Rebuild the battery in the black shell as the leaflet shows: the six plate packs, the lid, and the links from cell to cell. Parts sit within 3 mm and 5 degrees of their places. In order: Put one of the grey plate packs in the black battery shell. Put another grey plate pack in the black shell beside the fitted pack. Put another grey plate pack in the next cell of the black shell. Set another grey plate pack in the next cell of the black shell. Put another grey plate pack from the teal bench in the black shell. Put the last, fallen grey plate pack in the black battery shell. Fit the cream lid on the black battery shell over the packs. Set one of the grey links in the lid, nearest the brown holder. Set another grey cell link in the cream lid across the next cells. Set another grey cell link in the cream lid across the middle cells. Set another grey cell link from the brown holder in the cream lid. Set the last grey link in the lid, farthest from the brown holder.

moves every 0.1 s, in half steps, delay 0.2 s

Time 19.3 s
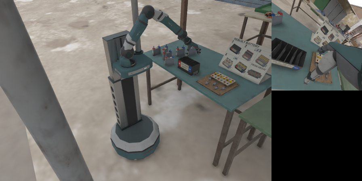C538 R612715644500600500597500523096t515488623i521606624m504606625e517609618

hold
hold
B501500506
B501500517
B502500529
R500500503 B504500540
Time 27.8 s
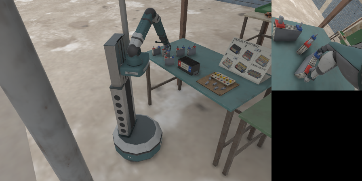C538 R568749732503600498554500584096t515492624i521604625m504605626e523626664

Rt500499500i500503499m500501500
Rt500498499
Rt500498499i500502499
Rm500501500
Rt500499500
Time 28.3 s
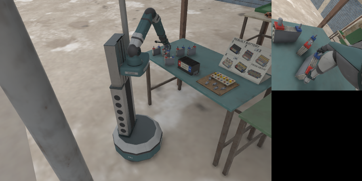C538 R567748733502600500556499583096t515489623i521606624m504605626e522626664

hold
hold
hold
R501500502
hold
hold
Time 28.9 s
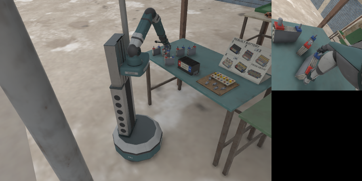C538 R567748733502600500556499583096t515488623i521606624m504606626e522626664

hold
R499500498t500505501i500490501m500495499
hold
Rt500505501i500492501m500496500
Rt500506500i500499500m500494500
Rt500506500i500500501
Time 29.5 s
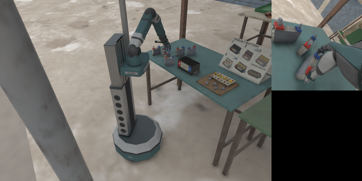C538 R568749733502600500556499583092t515493624i521599625m504602625e522626664

Rt501500500m500495500
Rt500510502i500489502m500497501
Rt501523502i500481501m500493500
Rt501533501i499476501m500489500
hold
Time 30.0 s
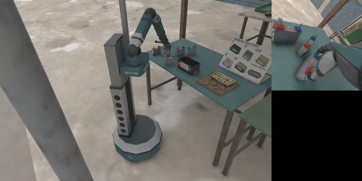C538 R568749733502600500556499583088t515495624i521598625m504599625e522626664

R499498498i499478501
R499496498
R499494498
R499492498
R500490500
R501486502
R502478499
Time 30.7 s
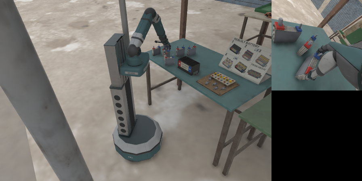C538 R567748733502600499556499583086t515496625i521597625m504598625e522626664

R502468496
R505444494502502499500
R512426486500504500500
R520410473500508500500
R528402460500510500500
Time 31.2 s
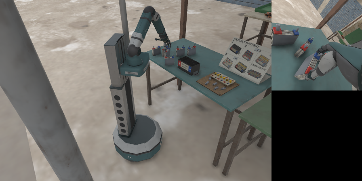C538 R569738731502600500557499582086t515496625i521597625m504598625e519619658

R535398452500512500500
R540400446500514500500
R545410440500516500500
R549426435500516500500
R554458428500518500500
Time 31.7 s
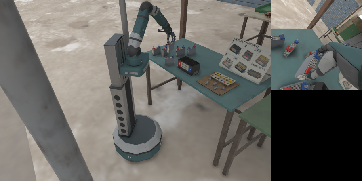C538 R578713718502600501567498575086t515496625i521597625m504598625e514607642

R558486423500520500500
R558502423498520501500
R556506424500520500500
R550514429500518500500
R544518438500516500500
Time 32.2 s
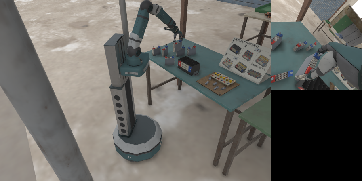C538 R591709701501600501578499563086t515496625i521597625m504598625e514604636

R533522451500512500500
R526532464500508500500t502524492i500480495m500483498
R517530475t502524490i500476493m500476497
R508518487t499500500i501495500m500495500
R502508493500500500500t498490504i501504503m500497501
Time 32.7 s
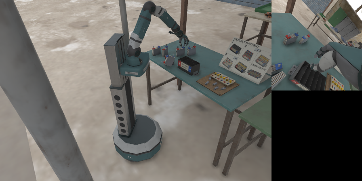C538 R601715688501600501585498553021t517536622i520566624m504579624e520606633

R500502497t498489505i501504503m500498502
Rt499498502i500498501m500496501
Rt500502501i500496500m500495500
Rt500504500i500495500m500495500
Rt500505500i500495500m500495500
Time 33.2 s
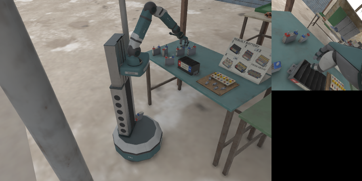C538 R601717687501600501585498553018t515533625i521561625m504569625e521607633

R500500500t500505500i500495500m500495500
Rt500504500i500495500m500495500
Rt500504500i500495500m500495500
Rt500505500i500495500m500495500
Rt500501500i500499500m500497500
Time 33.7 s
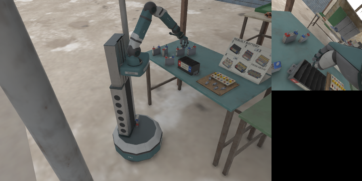C538 R601717687501600501585498553004t515539625i521555626m504562626e521607633

R494502509500498500500t500486500i501517500m500511500
R488506524500494500500t500476500i501530500m500524499
R474512549500490500500t500464500i499533500m500528500
R458518575501484502500t500463499i499534499m500531501
R450522594501482502500t500473498i499523498m500523500
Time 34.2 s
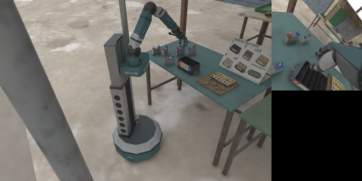C538 R599718691501600501583498555036t515524625i522574626m504576625e521607634

R446524602503480500500t500484498m500516499
R442526607503478500500t500492498i500506498
R440526608501478502500i500504499
R439526606501480502500
R440524608503482500500
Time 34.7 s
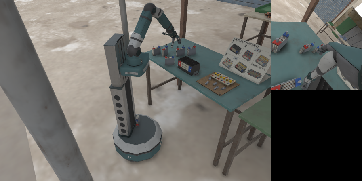C538 R584725720500600501570499571096t515488623i521605624m504606625e521614649

R440524608503482500500
R439526606501482502500
R445524597501484502500
R451520583503488500500
R466522555503492500500
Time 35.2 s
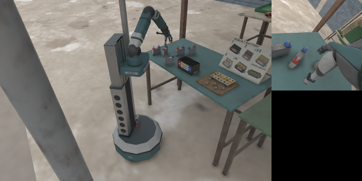C538 R570731746499600502558500581096t515488623i521606624m504606625e520622661

R483524527
R494518509
R497508502
hold
hold
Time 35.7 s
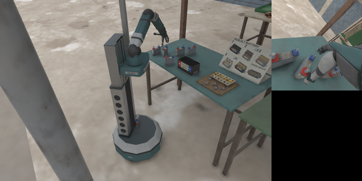C538 R565737756498600503554499584096t515488623i521606624m504606625e519629669

hold
Rt501507502i501507497m500507499
hold
hold
Ri500501500
hold
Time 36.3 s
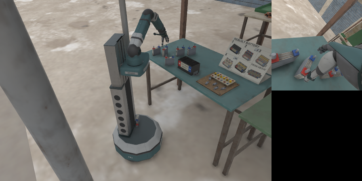C538 R564737756498600503554499584096t516493624i522612621m504612625e518629669

Ri500501500
hold
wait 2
R500508500
R500518500498500501500
R501532502
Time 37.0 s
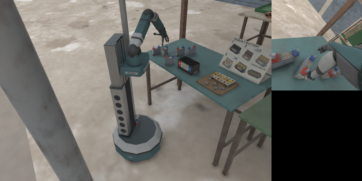C538 R564737756498600503554499584096t516494625i522613621m504613624e519629670

R501540502
R500538500
R499532498
R500522500
R500512500
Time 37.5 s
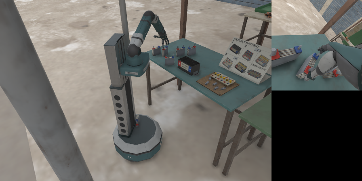C538 R564746756497600502554500584096t516495625i522613621m504613624e521635673

hold
hold
hold
R500502500
hold
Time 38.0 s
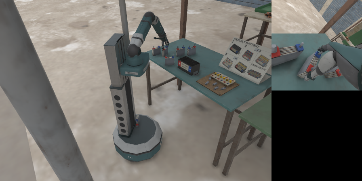C538 R564748756498600502554500584096t516495625i522613621m504613624e521636673

R499500498
hold
hold
hold
Rt502509500i499494503m500487502
Rt503520502i500489504m500485503
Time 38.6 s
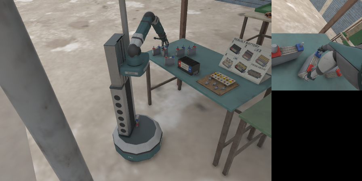C538 R564749756498600502554500584096t516495625i522613621m504613624e521636673

Rt502524502i501485505m499485502
Rt502523501i504485504m498487502
Rt501524501i506484504m497485502
Rt500524500i506484504m498485501
Rt499524501i505484504
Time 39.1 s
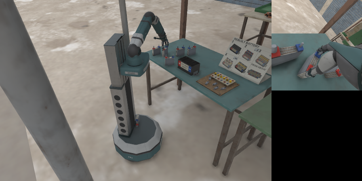C538 R564748756498600502554500584087t518503626i524605624m503605626e521636673

R502502499t498524500i500485502
Rt498524500i496485501
hold
hold
Ri494485499
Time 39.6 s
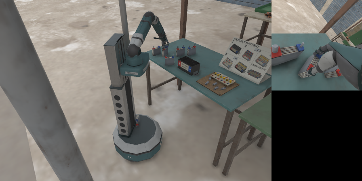C538 R564748756497600501554500584073t517506627i527581629m499607626e521636673

Ri494485498
R504502499i495485498
R504500499i496485497
R503498498i496485497
R503496498i497485496
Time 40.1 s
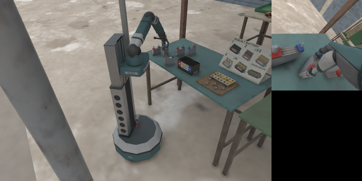C538 R564748756497600502554500584066t515507627i522569628m498607626e521636673

R503494498
R503492498
R503492498
R503490500t499522499
hold
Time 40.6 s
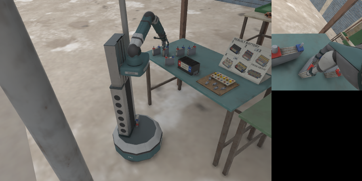C538 R564748756497600502554500584057t516508627i519553624m499608626e521635673

Rt497520500
Rm502481502
hold
hold
hold
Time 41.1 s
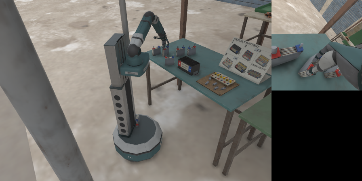C538 R564748756497600502554500584057t516509628i519552624m499609626e521635673

hold
hold
hold
hold
hold
